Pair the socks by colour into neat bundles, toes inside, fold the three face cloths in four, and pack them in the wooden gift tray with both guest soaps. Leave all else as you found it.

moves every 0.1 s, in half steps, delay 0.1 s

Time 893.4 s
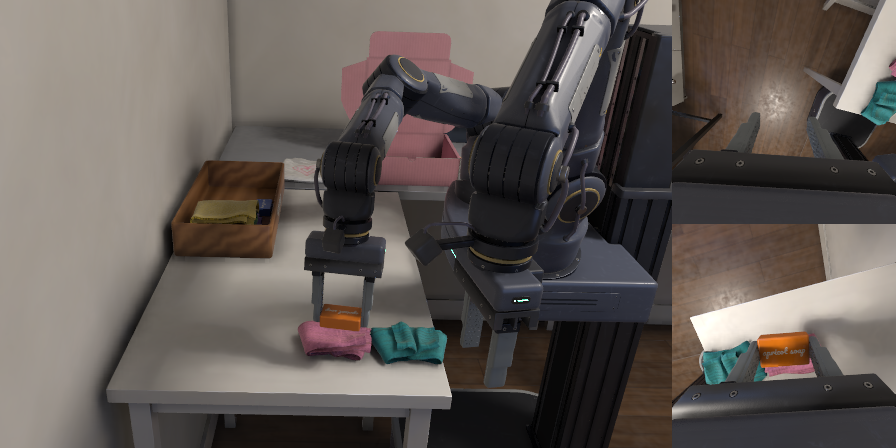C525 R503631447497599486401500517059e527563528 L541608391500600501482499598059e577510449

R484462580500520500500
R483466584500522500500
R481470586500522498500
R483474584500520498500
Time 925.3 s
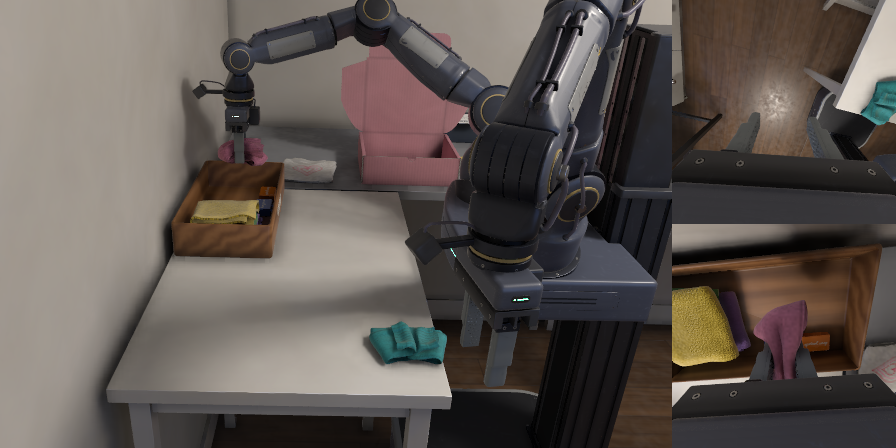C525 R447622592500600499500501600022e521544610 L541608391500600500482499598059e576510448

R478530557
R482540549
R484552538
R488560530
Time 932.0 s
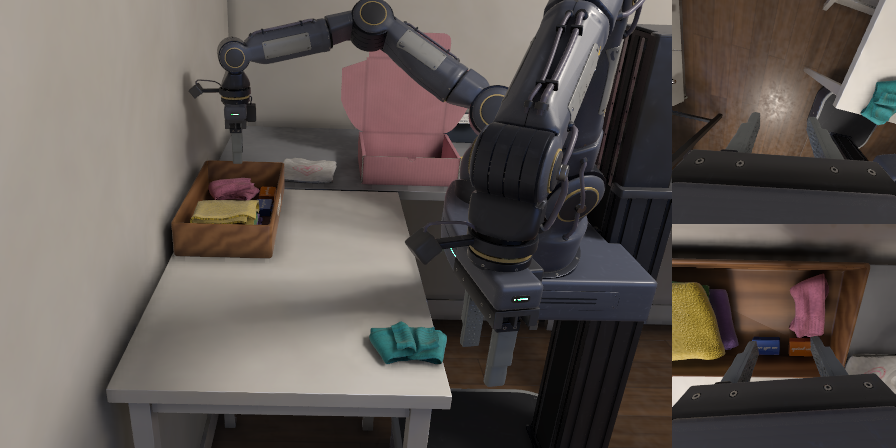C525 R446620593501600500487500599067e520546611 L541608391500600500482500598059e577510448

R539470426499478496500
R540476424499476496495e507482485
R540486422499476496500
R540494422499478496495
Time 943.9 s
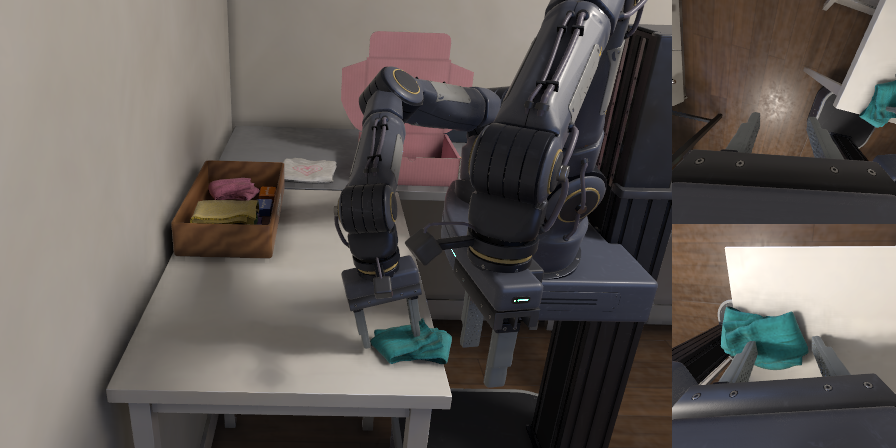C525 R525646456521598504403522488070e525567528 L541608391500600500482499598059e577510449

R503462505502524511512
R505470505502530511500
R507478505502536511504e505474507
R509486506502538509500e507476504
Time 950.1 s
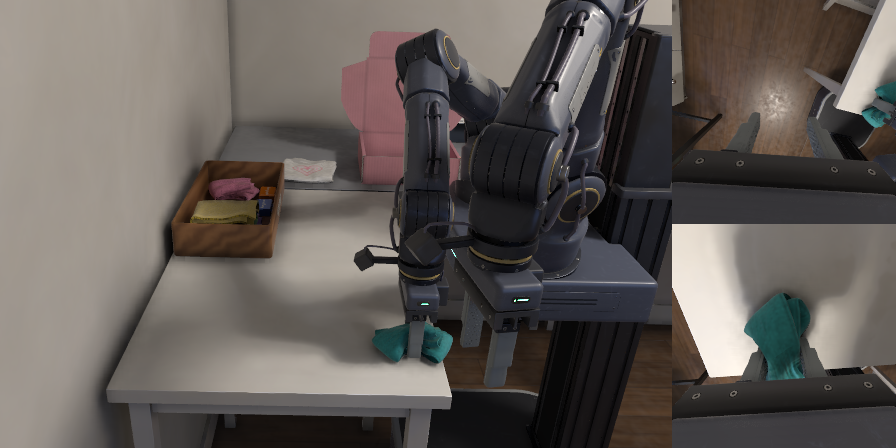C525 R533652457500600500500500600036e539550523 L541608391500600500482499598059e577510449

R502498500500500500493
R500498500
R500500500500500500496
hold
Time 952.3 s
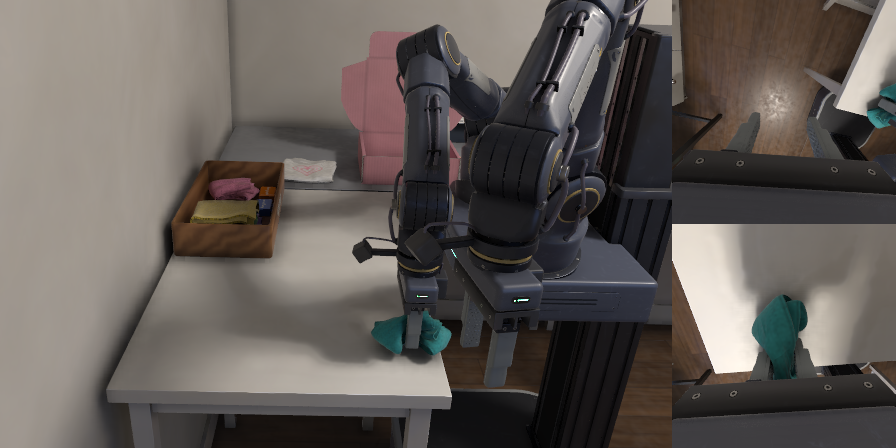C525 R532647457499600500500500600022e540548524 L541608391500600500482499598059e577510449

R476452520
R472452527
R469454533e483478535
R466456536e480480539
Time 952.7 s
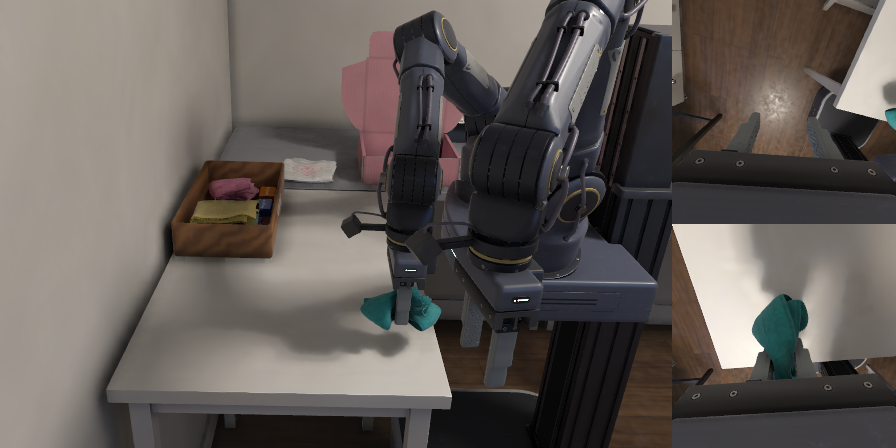C525 R527638460499600500500500600022e538543529 L541608391500600500482499598059e577510449

R463460542
R465466544
R464472546
R463476550
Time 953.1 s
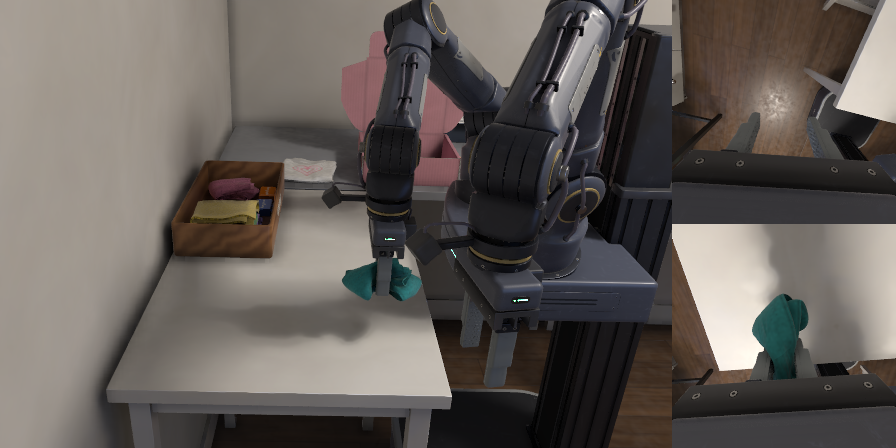C525 R519630468499600500500500600022e535538538 L541608391500600501482499598059e577510449

R463478552
R467478554
R467480554
R466482556
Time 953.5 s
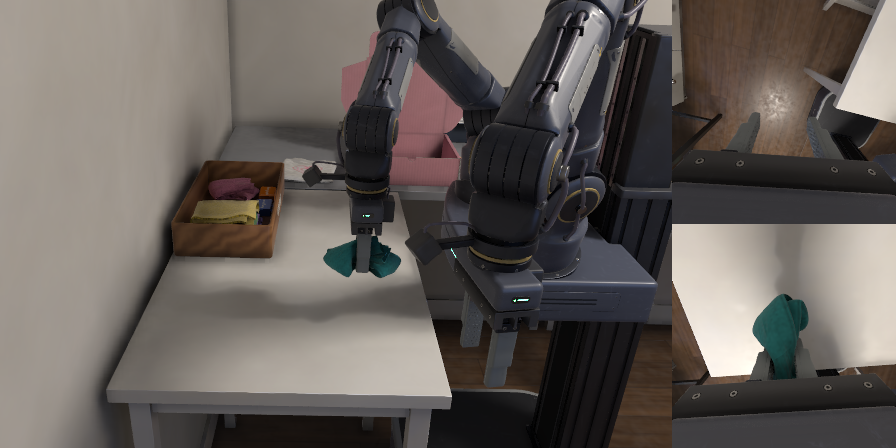C525 R512626478499600500500500600022e532534547 L541608391500600501482499598059e577510448

R468484557
R468486557
R468486559
R468488559
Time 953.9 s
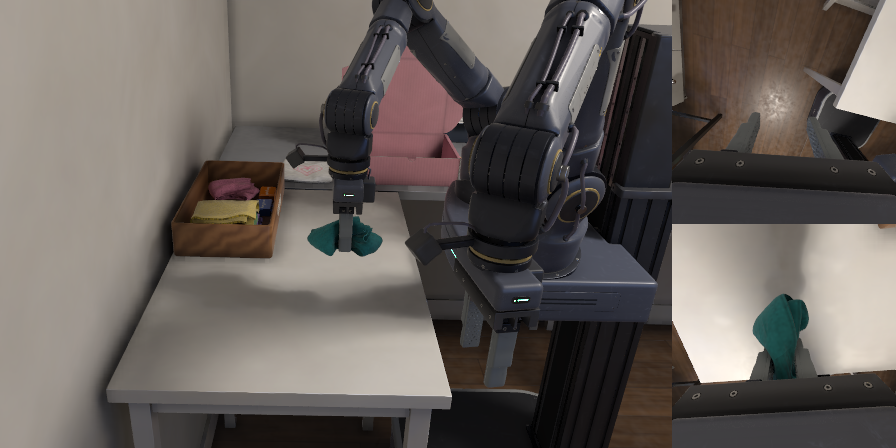C525 R505622490499600500500500600022e530530556 L541608391500600501482499598059e577510448

R468488559
R468490557e489496543
R468490557
R466492558
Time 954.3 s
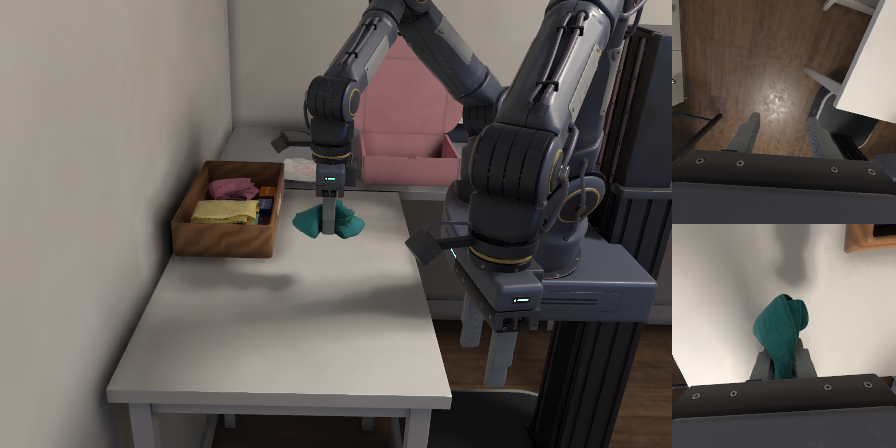C525 R497620501499600500500500600022e529528565 L541608391500600500482499598059e577510448

R468494557
R466496558
R467496554
R464496556
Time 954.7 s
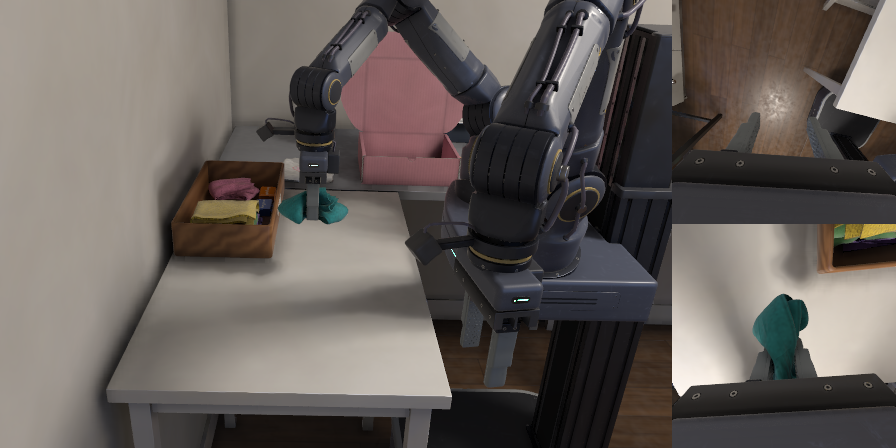C525 R490619513499600500500500600022e528528573 L541608391500600501482499598059e576510448

R467496554
R464496558
R464496558
R464496556
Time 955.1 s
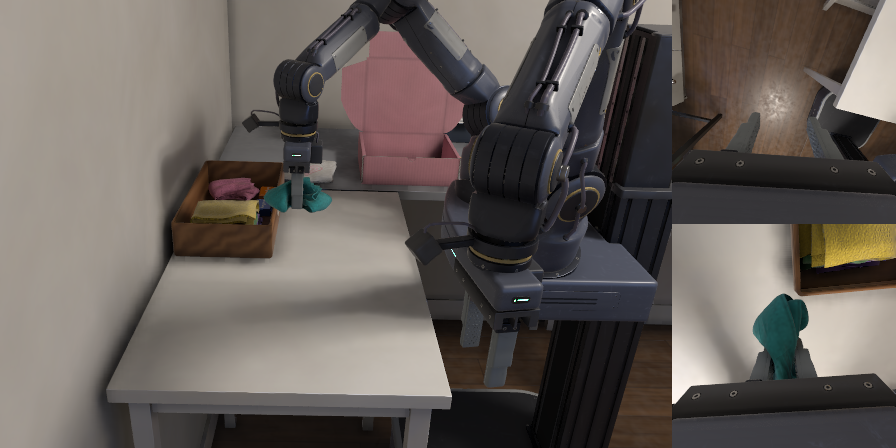C525 R482619524499600500500500600022e527528580 L541608391500600500482499598059e576510448

R464496556
R464496556
R466496558
R467498554e492514529
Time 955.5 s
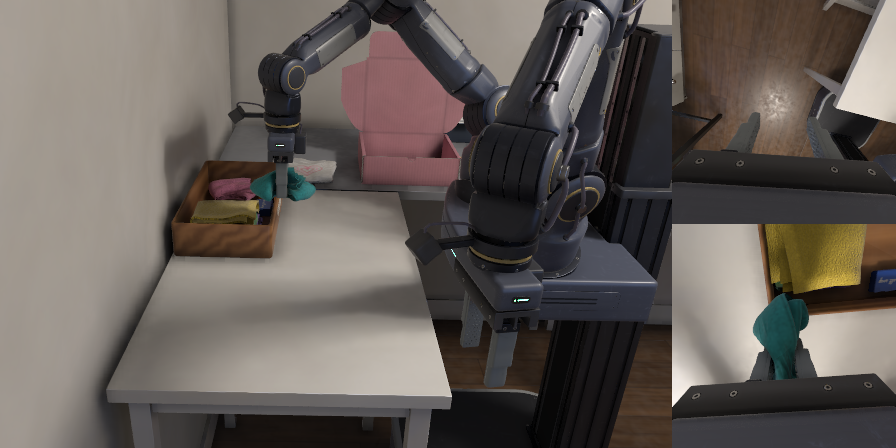C525 R474618536499600500500500600022e527529586 L541608391500600500482499598059e576510448

R464498556
R464498556
R464496556
R464498556
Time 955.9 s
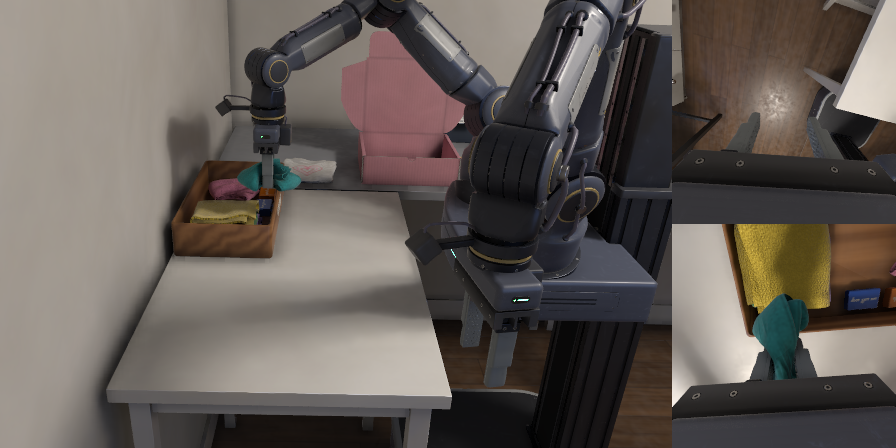C525 R467618547500600500500500600022e525531592 L541608391500600500482499598059e577510448

R464498556
R464500556
R465502554
R464508556
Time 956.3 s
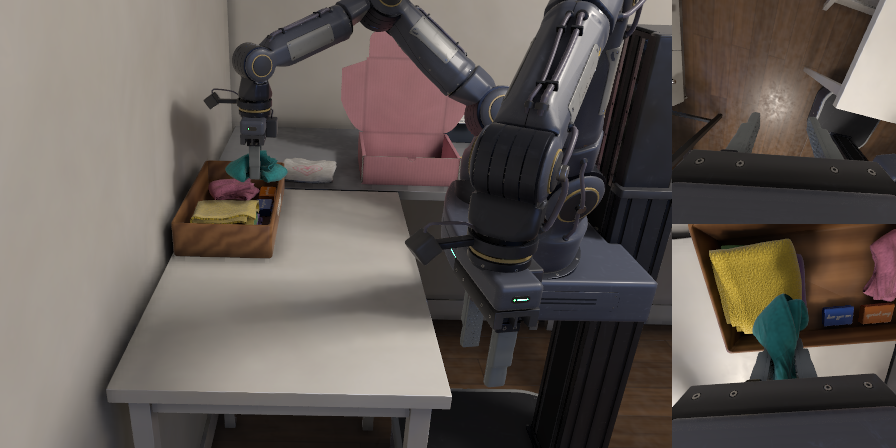C525 R459618558499600500500500600022e524534596 L541608391500600500482499598059e577510448

R467512554
R467516553
R467522553
R470524547
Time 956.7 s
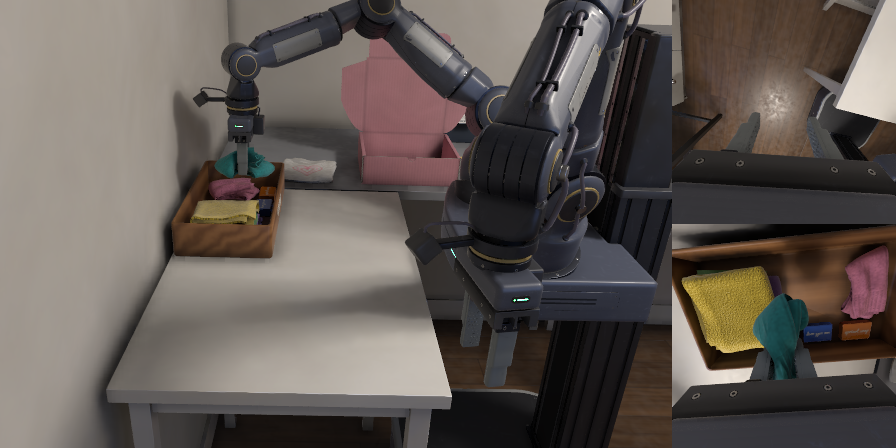C525 R451621569500600500500500600022e521539599 L541608391500600500482499598059e577510448

R473524544
R474520538
R479518534
R484514527
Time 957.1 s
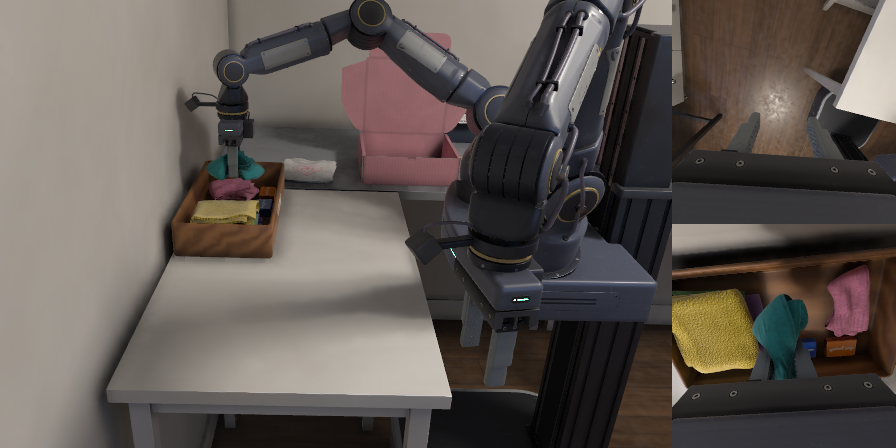C525 R445625578500600500500500600022e517545601 L541608391500600500482499598059e577510448

R490512520
R493508513
R496504509
hold
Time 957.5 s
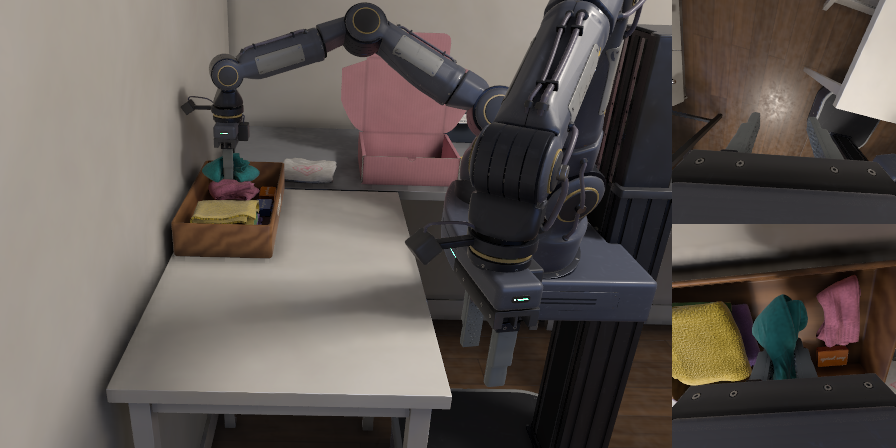C525 R442628583500600500500500600022e516548602 L541608391500600500482500598059e577510448

R500498502
hold
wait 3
R502502500
R502506502
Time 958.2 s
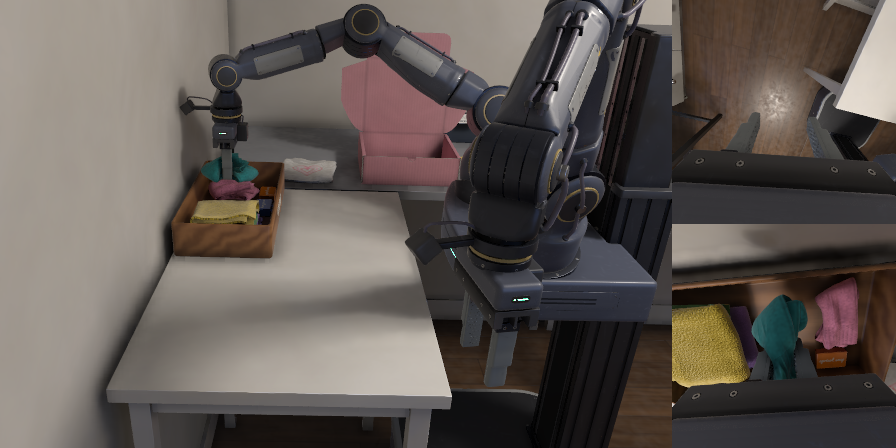C525 R441629583499600500500500600022e515549601 L541608391500600500482500598059e577510448

R499512504
R499518506
R497524505
R497526505500500498500
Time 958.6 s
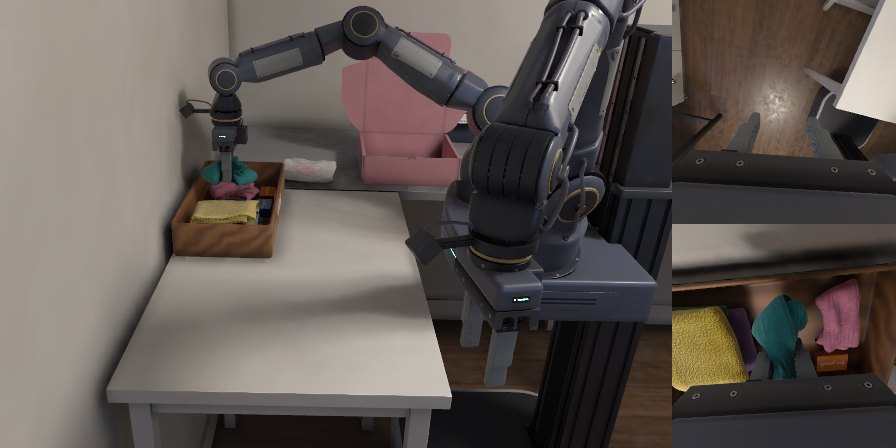C525 R441631584499600500500500600022e515550602 L541608391500600500482500598059e577510448

R497526505
R499528506
R499530504
R497530504
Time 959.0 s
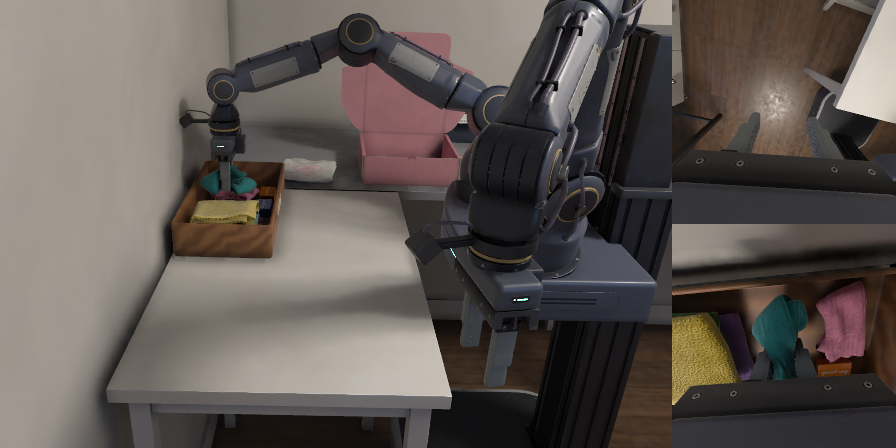C525 R440637585500600500500500600022e513554601 L541608391500600500482500598059e577510448

R497528504
R499528504e493522507
R499528504
R500528502
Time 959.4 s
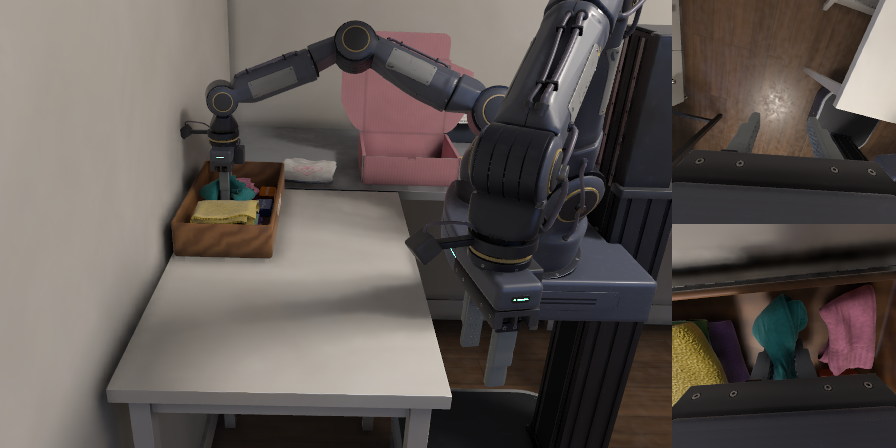C525 R439643585500600500500500600022e511558602 L541608391500600500482500598059e577510448

R502524502
R502522500
R502514500
R502508500
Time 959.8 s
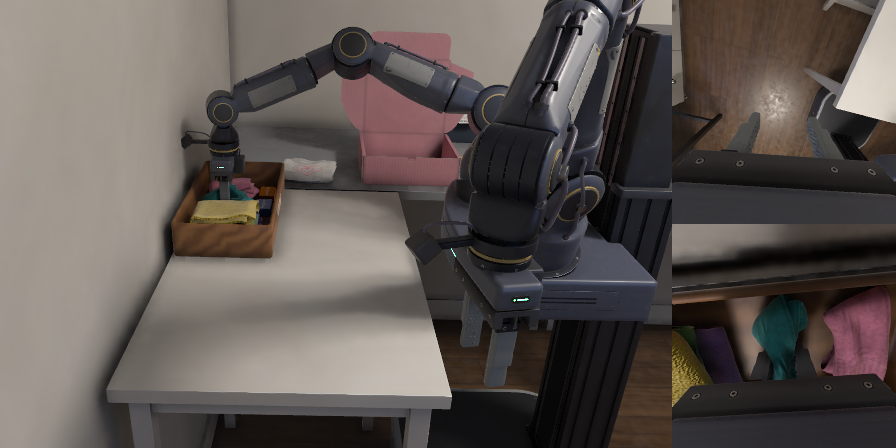C525 R439649585500600500500500600022e510561602 L541608391500600500482500598059e576509448

hold
R502502500
hold
hold
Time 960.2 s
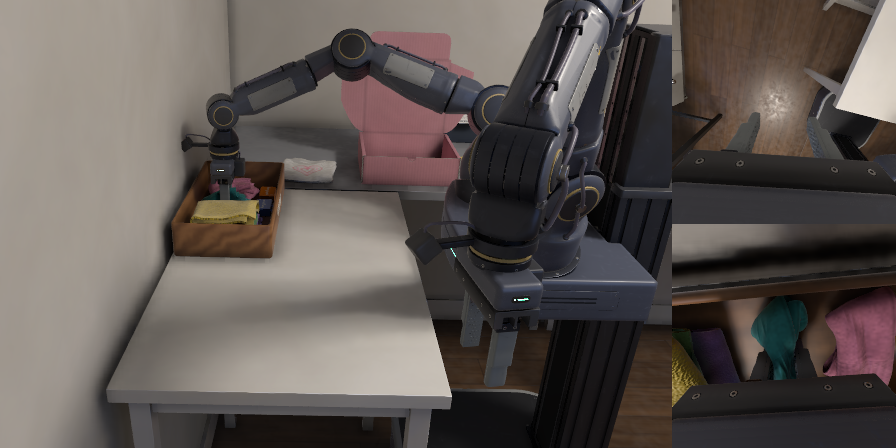C525 R439650585500600500500500600022e510562602 L541608391500600500482500598059e576509448

R502498500500500500506
hold
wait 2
R502500500500500500511
hold
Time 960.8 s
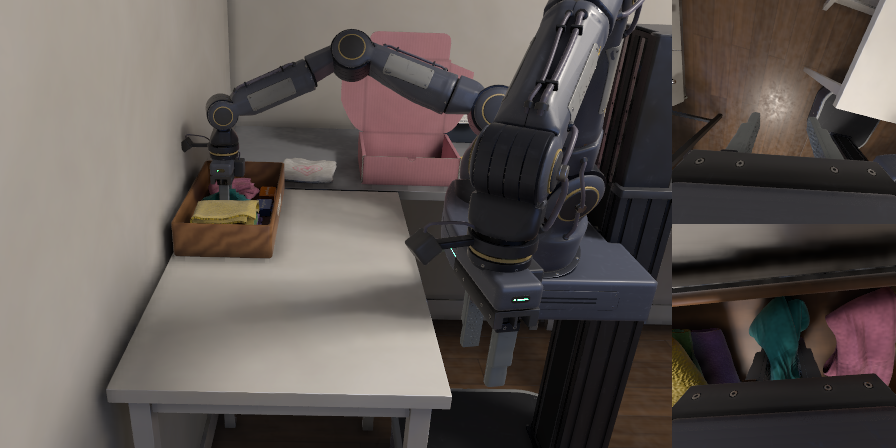C525 R439650585500600500500500600028e510562602 L541608391500600500482500598059e576509448

R502498500500500502512
hold
R502498502498500500511
R502498502
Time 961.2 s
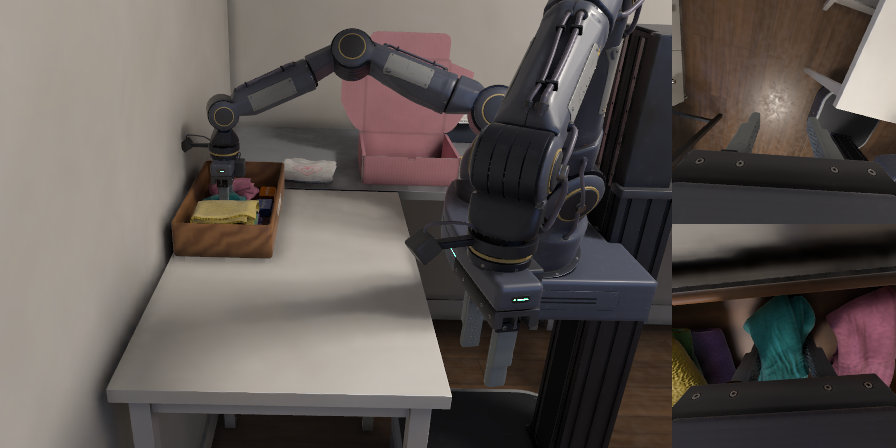C525 R439650585500600500500500600051e510562602 L541608391500600500482500598059e576509448

R502498500500500500511
hold
R502498500500500500505
hold
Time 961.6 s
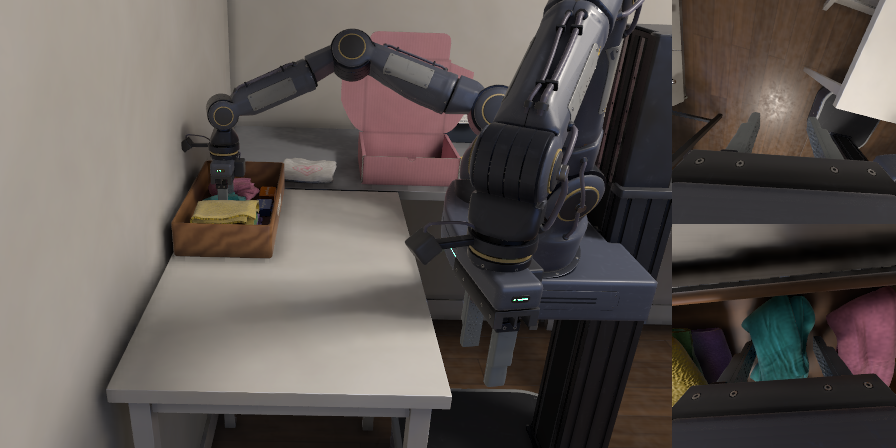C525 R439650585500600500500500600073e510562602 L541608391500600500482500598059e576509448

hold
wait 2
R502494500
R502486500
R502474500
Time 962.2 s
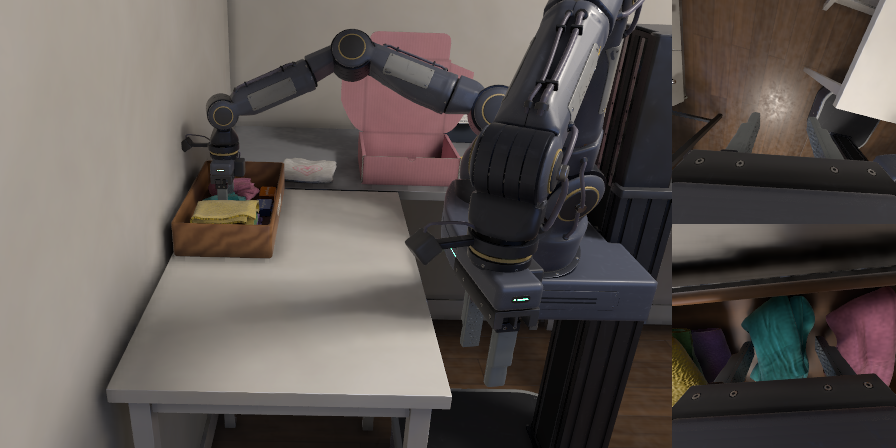C525 R439650585500600500500500600078e510562602 L541608391500600500482500598059e576509448

R502462502
R502450502
R502444500
R504440501
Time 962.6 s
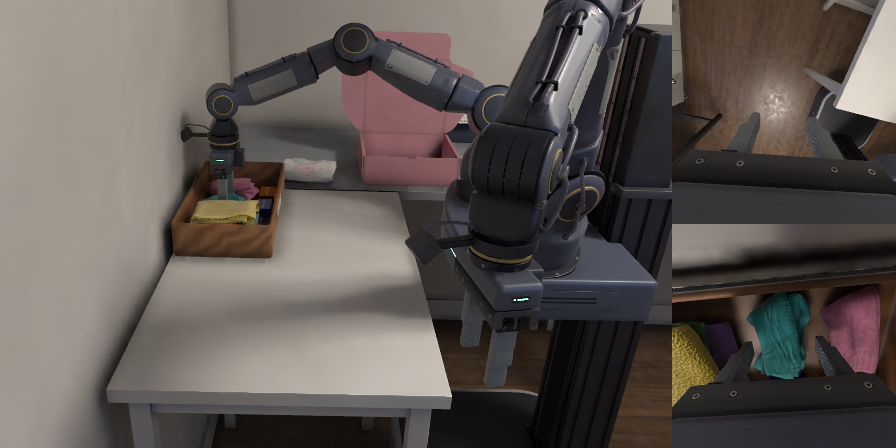C525 R439643585500600500500500600078e511558602 L541608391500600500482500598059e576509448

R508442502
R510444502
R512450502
R510466502
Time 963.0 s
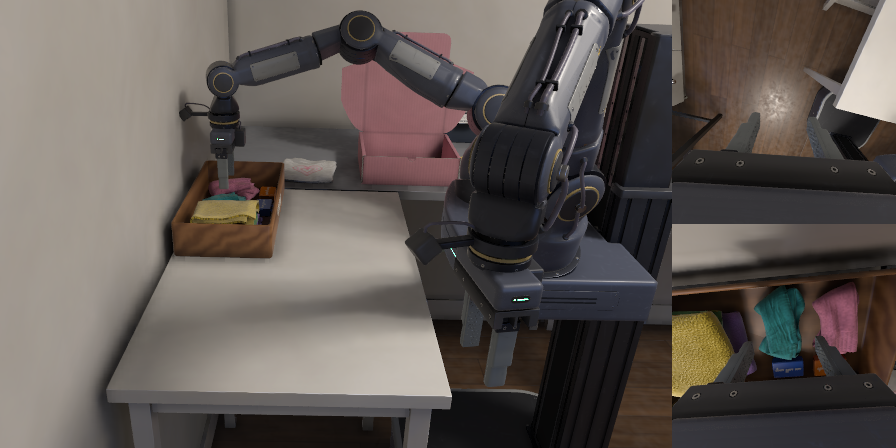C525 R440631585500600500500500600078e514552602 L541608391500600500482500598059e576509448

R508478502
R506490501
hold
hold
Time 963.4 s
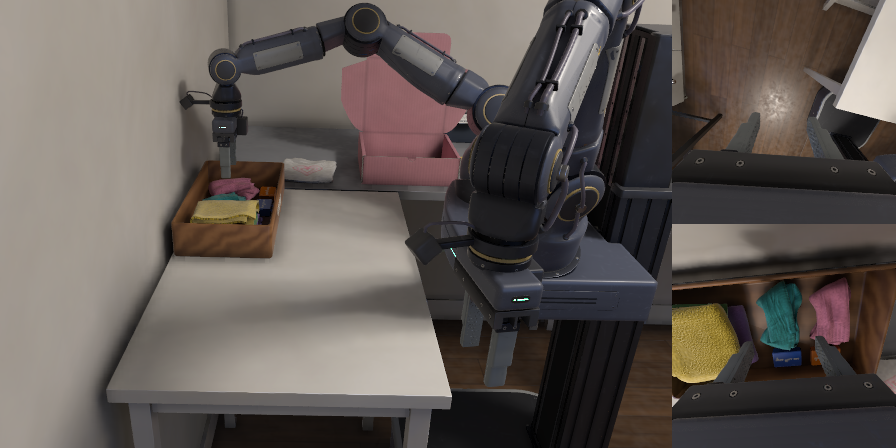C525 R441626585500600500500500600078e516548602 L541608391500600500482500598059e576509448

R504494503500500502500
R507486504500500502503
R513476505499500504500
R519468506499500504506
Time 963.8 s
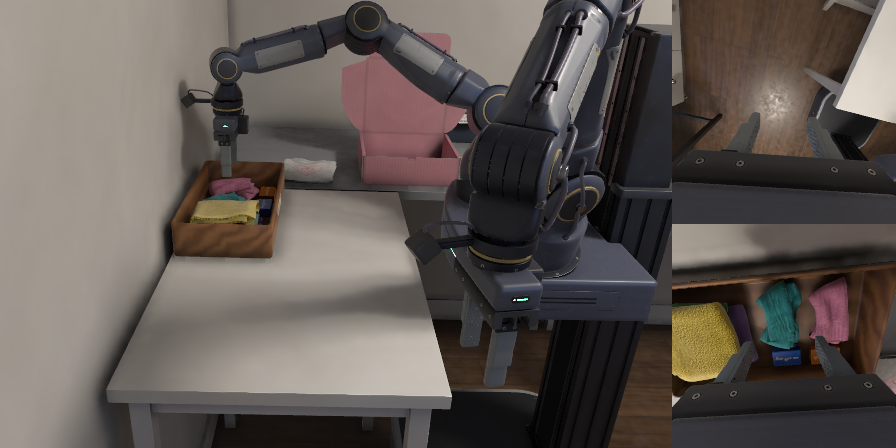C525 R442625586499600500500500600078e517547603 L541608391500600500482500598059e576509448

R527456509501500506500
R536450513501500506500
R550450516
R560456518500500502504e555452531
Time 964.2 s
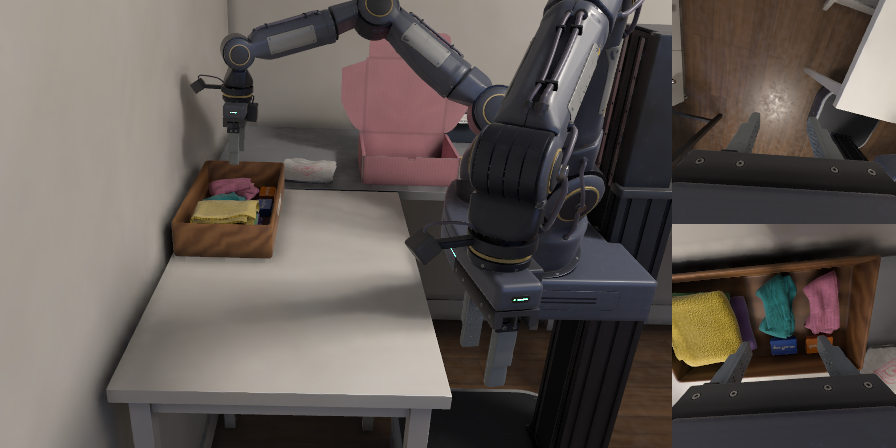C525 R447617587495600500500500600084e523538606 L541608391500600500482499598059e576509448

R567462520
R573468523
R575472521
R575476521
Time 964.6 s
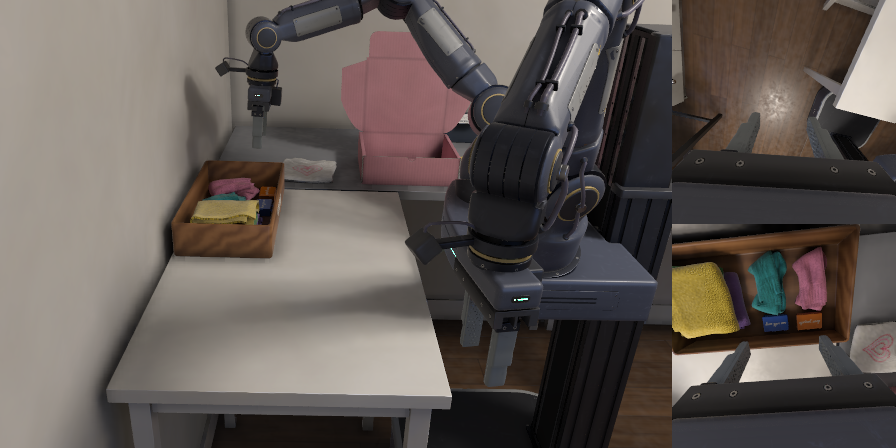C525 R460609591494600500500500600088e536528612 L541608391500600500482499598059e576509448

R577480522
R579484522500500498503
R580486520499500496500
R580490520
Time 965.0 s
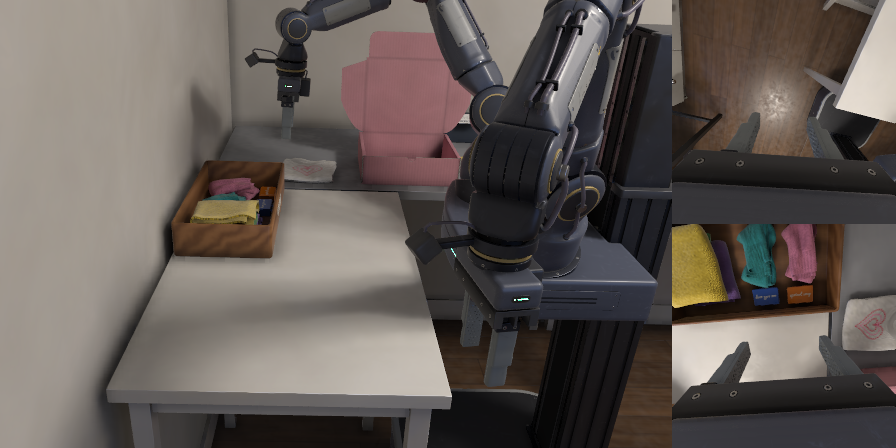C525 R476605596495600500500500600088e550519615 L541608391500600500482500598059e576509448

R578492518
R578494518500500498500
R582494519
R582496517501500496500
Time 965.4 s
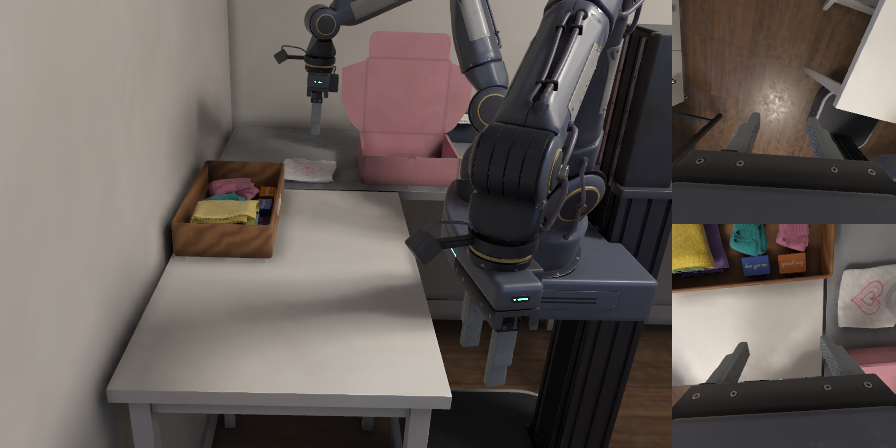C525 R492603599496600500500500600091e564513616 L541608391500600500482500598059e576509448

R578496516
R576498515
R575498515498502498500
R571498514
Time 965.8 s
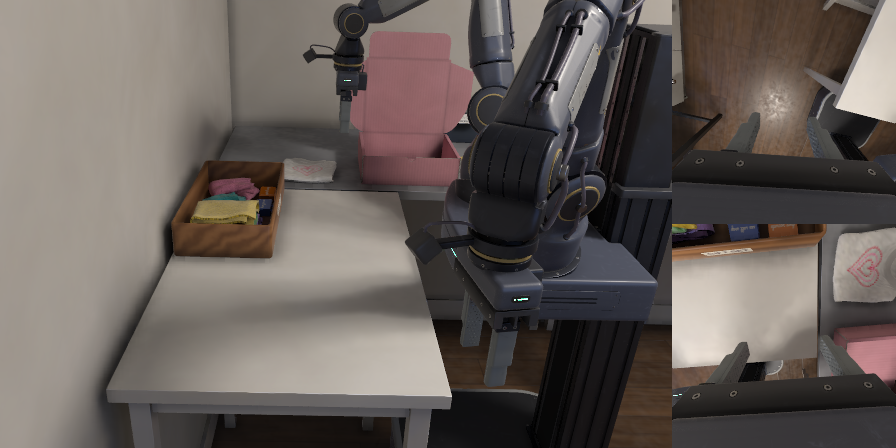C525 R508603603497600500500500600091e579509613 L541608391500600500482500598059e576509448

R559498512501500496500
R545498507
R532500504
R520500504
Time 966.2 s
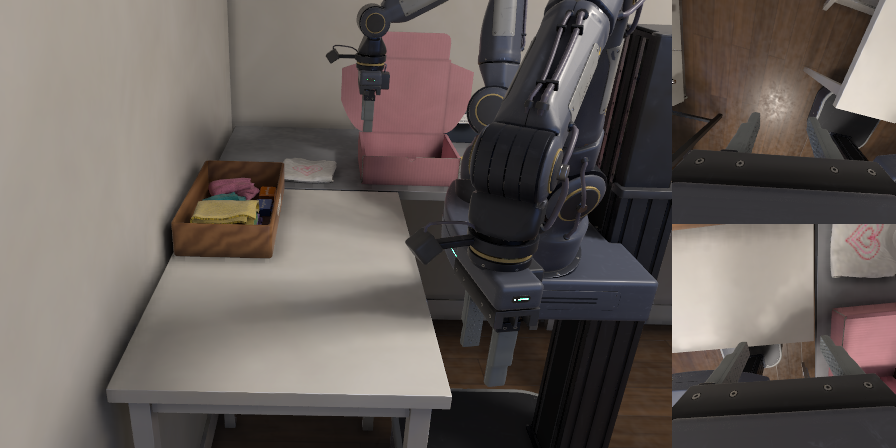C525 R520602605499600500500500600091e590507609 L541608391500600500482500598059e576509448

hold
hold
hold
hold
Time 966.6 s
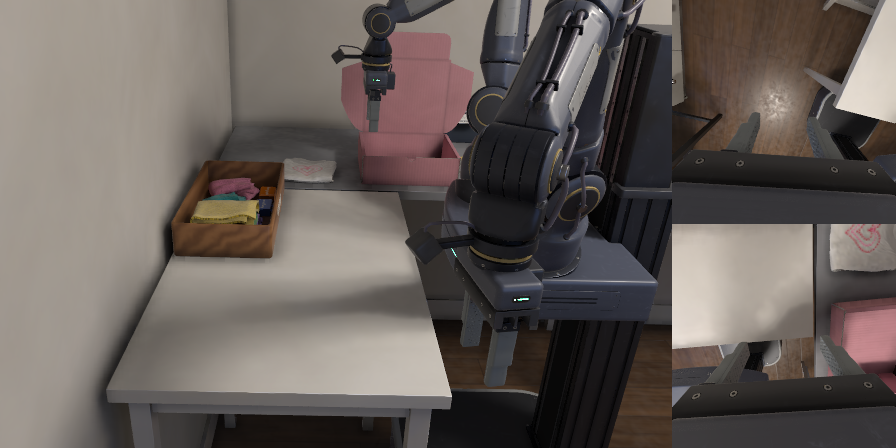C525 R523602605499600500500500600091e592507608 L541608391500600500482500598059e576509448

hold
hold
hold
hold
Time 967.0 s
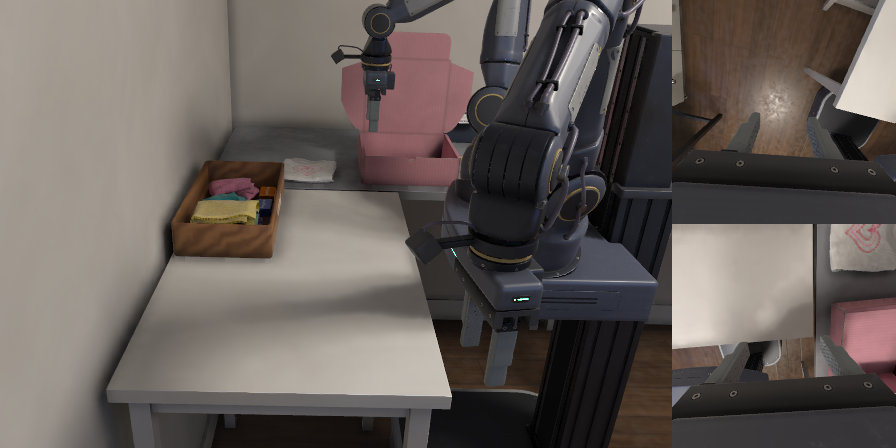C525 R523602605500600500500500600091e592507609 L541608391500600500482500598059e576509448

hold
hold
